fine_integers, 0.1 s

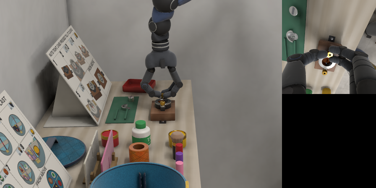R 729 -361 853, -1 0 -100, -96 -28 0, 2, tips 0 -15 158, 15 9 159, -15 11 160. Base. Camera 496 1182 1459, 19 -92 -36, -98 -18 -5
72937,-36091,85324,25148,-18810,-98,224,0,-1506,15793,1517,855,15944,-1517,1083,15989,0,0,0

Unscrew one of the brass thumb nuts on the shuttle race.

72854,-35915,85392,28552,-13166,-63,0,0,-939,15433,1517,528,15779,-1517,571,15754,-9,-2,0
